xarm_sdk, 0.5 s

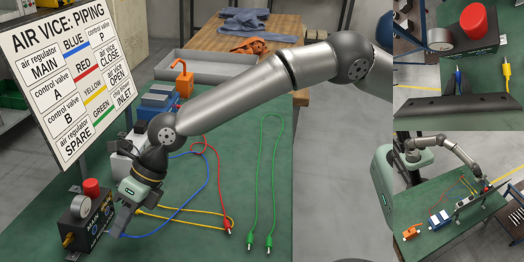R 715 423 51, 37 39 -84, 0 -91 -42, 12. Camera 451 863 567, 20 -84 -50, -97 -24 1
arm.set_servo_cartesian([715.4, 423.1, 50.9, -153.2, -19.6, -9.6])
arm.set_gripper_position(95)

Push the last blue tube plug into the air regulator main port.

arm.set_servo_cartesian([722.4, 423.0, 48.5, -153.2, -19.7, -9.6])
arm.set_gripper_position(2)
